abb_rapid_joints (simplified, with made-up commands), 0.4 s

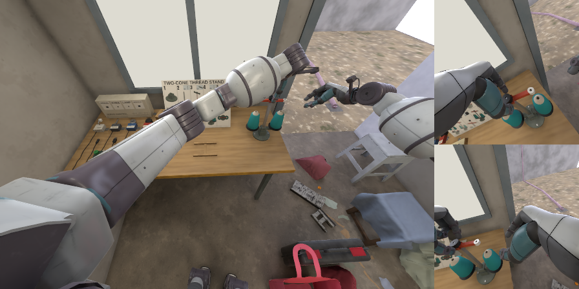R joints 66 53 -58 80 83 -38 40, 851 -299 281, 12 66 -74, 98 -17 0, 20, tips 21 30 153, 23 86 154, 8 54 93. L joints 75 2 -59 68 20 -91 64, 852 -124 287, 0 0 -100, -96 -27 0, 19, tips 21 -30 153, 23 -86 155, 9 -54 92. Torso joints 558. Base. Camera 117 15 752, 61 13 -78, 20 -98 0
T_ROB_R: MoveAbsJ [66.4,52.9,-58.2,80.5,83.1,-38.4,40.5], v10, fine, tool0;
T_ROB_R: g_MoveTo 20.0;
T_ROB_R: Set_thumb [21.4,29.7,152.9];
T_ROB_R: Set_index [22.7,86.0,154.4];
T_ROB_R: Set_middle [8.4,54.2,92.6];
T_ROB_L: MoveAbsJ [74.9,2.0,-58.6,68.0,20.4,-90.7,64.4], v10, fine, tool0;
T_ROB_L: g_MoveTo 19.0;
T_ROB_L: Set_thumb [20.7,-30.4,153.2];
T_ROB_L: Set_index [22.7,-85.7,155.0];
T_ROB_L: Set_middle [8.9,-53.9,92.0];
Set_torso [557.7];
Set_base [0.0,0.0,0.0];

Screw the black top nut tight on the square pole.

T_ROB_R: g_MoveTo 20.5;
T_ROB_R: Set_thumb [21.6,29.5,152.9];
T_ROB_R: Set_index [22.6,85.7,154.3];
T_ROB_R: Set_middle [8.4,54.5,92.2];
T_ROB_L: MoveAbsJ [75.6,-1.4,-58.0,63.6,16.2,-97.0,73.5], v50, fine, tool0;
T_ROB_L: g_MoveTo 19.1;
T_ROB_L: Set_thumb [21.0,-30.5,153.2];
T_ROB_L: Set_index [22.5,-85.3,155.0];
T_ROB_L: Set_middle [8.9,-54.5,92.8];
